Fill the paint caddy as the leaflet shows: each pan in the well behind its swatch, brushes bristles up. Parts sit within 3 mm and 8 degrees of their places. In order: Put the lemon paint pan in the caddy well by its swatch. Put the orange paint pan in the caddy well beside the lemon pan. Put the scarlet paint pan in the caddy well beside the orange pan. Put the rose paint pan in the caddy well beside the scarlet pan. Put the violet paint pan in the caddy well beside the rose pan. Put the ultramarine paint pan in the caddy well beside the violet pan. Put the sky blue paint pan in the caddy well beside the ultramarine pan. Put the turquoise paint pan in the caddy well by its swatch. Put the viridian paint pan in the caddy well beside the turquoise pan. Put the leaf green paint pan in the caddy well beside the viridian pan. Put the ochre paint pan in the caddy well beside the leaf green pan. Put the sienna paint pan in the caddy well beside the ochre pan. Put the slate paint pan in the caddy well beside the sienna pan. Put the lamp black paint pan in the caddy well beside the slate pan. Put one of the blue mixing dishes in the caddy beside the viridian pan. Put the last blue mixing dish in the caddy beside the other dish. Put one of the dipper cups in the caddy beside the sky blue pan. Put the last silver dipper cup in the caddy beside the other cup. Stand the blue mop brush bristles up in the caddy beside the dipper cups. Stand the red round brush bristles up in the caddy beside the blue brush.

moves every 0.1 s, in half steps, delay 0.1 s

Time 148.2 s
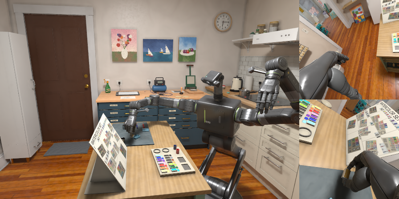C513 R473639551500600496469496405013t515527624i516567625m506543565r490541558l478541553e514596646 L634559454500600500568500574096t515512623i521394624m504394625r487393622l472396602e699571467

R581496415493542497500
R584498414494542498500m500501499r499502499
R581498415494544498500
R581498415494544498500
R581498415494544498500e484482391
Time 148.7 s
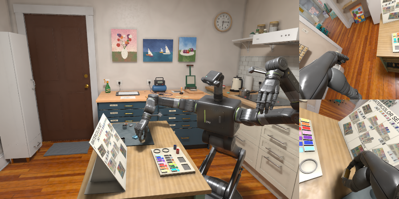C513 R492639531500600491439493421014t515527624i516567625m506545563r490543556l478542551e510593634 L634559454500600500568500574096t515512623i521394624m504394625r487393622l472396602e699571467

R581496415494542498500e491476377
R582496414494542498500
R581496415496542499500
R581498415496542499500
R583498416494542498500e535488353
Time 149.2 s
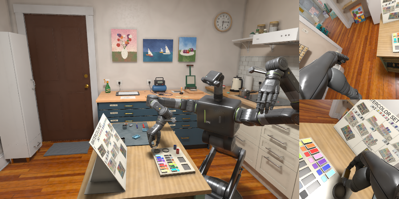C513 R511639510498599487416492447014t515527624i516567625m506545563r490543556l478542551e508589606 L634559454500600500568500574096t515512623i521394624m504394625r487393622l472396602e699571467

R581502415494542498500e546492357
R577514422494540498500e552504368
R569530432496534499500e556518382
R548542454498524499500e541524419
R524540477498512499500e523524457
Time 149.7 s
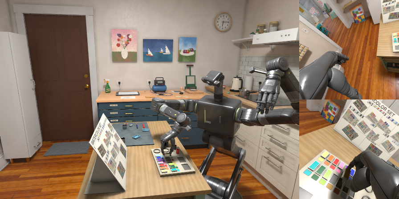C513 R529641491495599485403492477014t515527624i516567625m506545563r490543556l478542551e518589574 L635559454500600500568500574096t515512623i521394624m504394625r487393622l472396602e700571467

R507528494e509516482
Re502508494
hold
R501496503500500500500
hold
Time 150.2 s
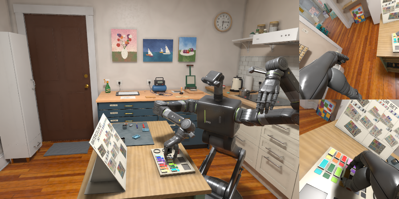C513 R532647487495599485402492482014t515527624i516567625m506545563r490543556l478542551e521592568 L634559454500600500568500574096t515512623i521394624m504394625r487393622l472396602e699571467

hold
R498504506492502499500t502514496
R496510509486502497500
R498512510
R500508506494500498500
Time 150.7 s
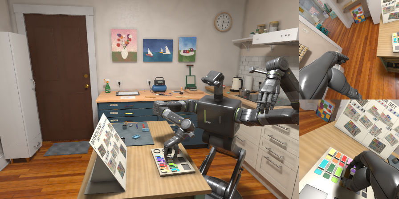C513 R532648488495598481402492484014t515527624i516567625m506545563r490543556l478542551e520593570 L635559454500600500568500574096t515512623i521394624m504394625r487393622l472396602e699571467

R502502505
R503502508
R500500506501500492500
R497502503506500485500
R497502497518500487500
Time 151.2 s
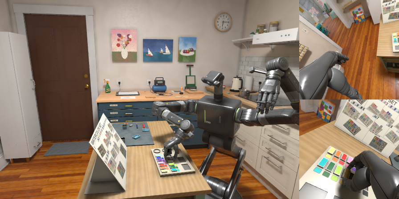C513 R533650489497598479402494484014t516527624i516567625m506545563r490543556l478542551e519594571 L635559454500600500568500574096t515512623i521394624m504394625r487393622l472396602e699571467

R498502493529500496500
R500500494525500503500
hold
hold
hold
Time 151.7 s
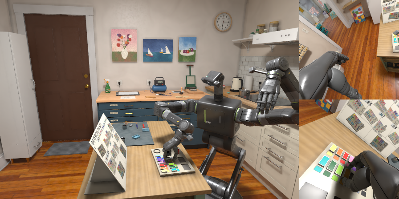C513 R532650488501600494401500484014t516527624i515567625m506545563r490543556l478542551e522594566 L635559454500600500568500574096t515512623i521394624m504394625r487393622l472396602e699571467

hold
hold
hold
R500500504
hold
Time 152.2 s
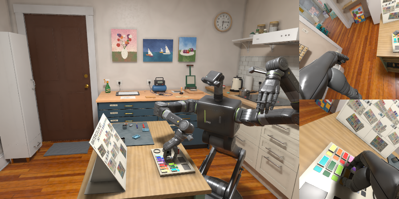C513 R532650488501600493401500484014t516527624i515567625m506545563r490543556l478542551e522594566 L635559454500600500568500574096t515512623i521394624m504394625r487393622l472396602e699571467

hold
hold
R499498504t501507499i501493499
Rt500499500i500499500
Ri500501500
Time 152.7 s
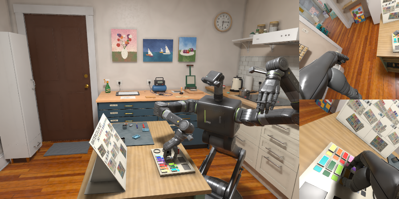C513 R532650488501600493401500484015t516526624i516567625m506545563r490543556l478542551e522594567 L635559454500600500568500574096t515512623i521394624m504394625r487393622l472396602e699571467

R499498502t500499500i500502500
Rt500499500i500503500
R501496503t500498500i500503500
R501494503t500493500i500509500m500499504r500498504l500499503
R500486504i500509500m500499506r500499504
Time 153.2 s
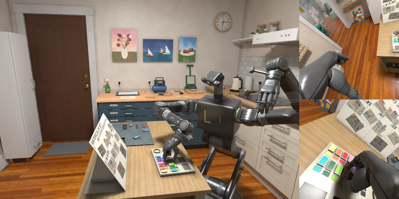C513 R532650488501600494401500484019t515523624i516570625m506545563r490543556l478542551e522594567 L635559454500600500568500574096t515512623i521394624m504394625r487393622l472396602e699571467

R494466511i500505500m500500506r500498507l501498506e496478509
R487448523i499501500m500500506r500500504l501499503e490468522
R472442551500502500500m500500505r500500504l500500503e475466548
R458452582m500499504r500500502l500500502e460476577
R446468603501504498500r500500502e455482594
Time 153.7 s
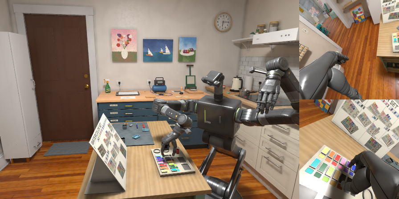C513 R529642494501600494401500484028t515517624i515577625m506544572r490541563l478540557e520589571 L635559454500600500568500574096t515512623i521394624m504394625r487393622l472396602e699571467

R441484610503504499500m500500501
R441494610m500500501r500500501l501500501
R441498610502504501500r500499501
R443498609
R443498611502504501500r500499501l500499501e484506614
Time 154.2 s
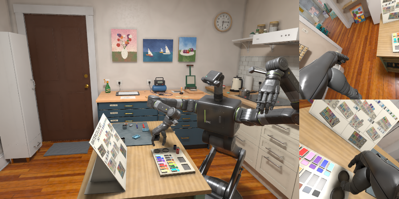C513 R514639522501600494401500488028t515517624i515577625m506543574r490541565l479540559e509588602 L635559454500600500568500574096t515512623i521394624m504394625r487393622l472396602e700571467

R441498610e493502619
R441500610503504499500
R441498610503504499500
R443500611503504499500
R443498609502504501500
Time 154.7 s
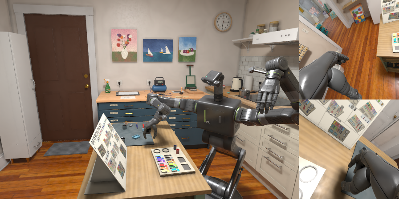C513 R501639545501600495401501490028t515517624i515577625m506543574r490540566l478539560e508590625 L634559454500600500568500574096t515512623i521394624m504394625r487393622l472396602e700571467

R442498608502504501500
R442498608
R443498609502504501500
R443498609502504501500
R443498609502504501500
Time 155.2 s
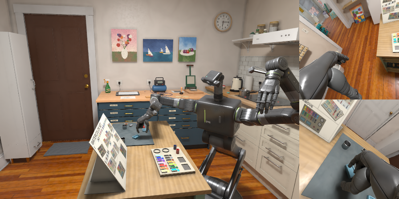C513 R487639571501600497400500493028t515517624i515577625m506543574r490540566l478539560e516596651 L634559454500600500568500574096t515512623i521394624m504394625r487393622l472396602e700571467

R441500610502504501500
R441498610
R441498610502504501500
R443498609e550522555
R443498609502504501500e545522545
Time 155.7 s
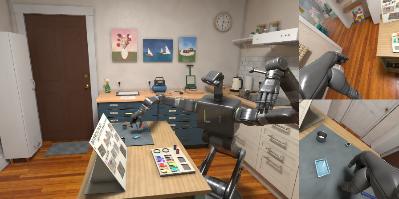C513 R473639596501600498400501496028t515517624i515577625m506543574r490540566l478539560e529600670 L634559454500600500568500574096t515512623i521394624m504394625r487393622l472396602e699571467

R442498606e541522539
R442496606502504501500e535516531
R444498607502504501500e529514526
R444498607502504501500e525512518
R444502607502504501500e518508513
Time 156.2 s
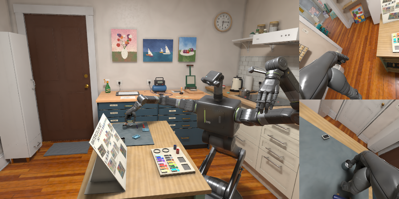C513 R459639622501600499400501498028t515517624i515577625m506543574r490540566l478539560e538605678 L634559454500600500568500574096t515512623i521394624m504394625r487393622l472396602e699571467

R447514600e514506509
R454526587501504503500
R468538563
R483538534
R494526511
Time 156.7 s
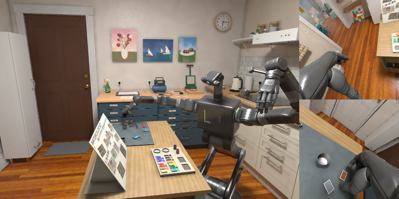C513 R448646643500600499400500501028t515517624i515577625m506543574r490540566l478539560e542606681 L634559455500600500568500574096t515512623i521394624m504394625r487393622l472396602e699571467

hold
hold
hold
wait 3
R503496497
hold
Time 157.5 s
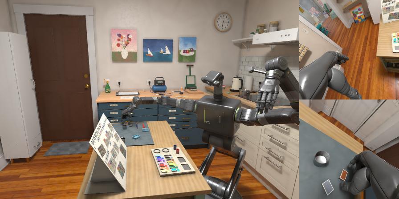C513 R448647643500600500400500501028t515517624i515577625m506543574r490540566l478539560e542606681 L634559454500600500568500574096t515512623i521394624m504394625r487393622l472396602e699571467

hold
hold
R501514498t499503500i500497500
R501530498t499508500i500492500
R500530500t500502500i501498500
R500514500t501506499i501494499m500500499r500500499l501500499
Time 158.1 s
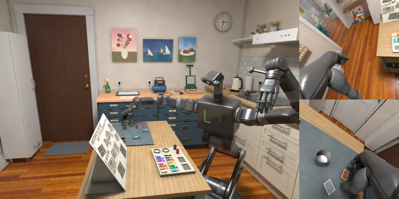C513 R448650643500600500400500501023t515520624i515574625m506543574r490540566l478539560e542606681 L634559454500600500568500574096t515512623i521394624m504394625r487393622l472396602e699571467

Rt500502500i500496500m499500500r501500500l501500500
Rt500503500m499500500
Rt499502501i499497501m500500501r500500501
Rt500503500i500497500
Rt500504499i500494499m501500500r499500500
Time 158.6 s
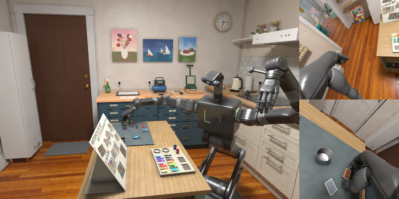C513 R448652643500600500400500501016t515525625i515569626m506543574r490540566l479539560e542606681 L634559454500600500568500574096t515512623i521394624m504394625r487393622l472396602e699571467

R503492499t501510498i501490497m500500497r500500497l500500498
R505470491t501513497i502486496
R513446477t501514496m500500497r500500497l501500497
R530434449t501515496i502486496m500500497r500500497l501501497e494502498
R545438421498498499500m500500497r500500497e491502495
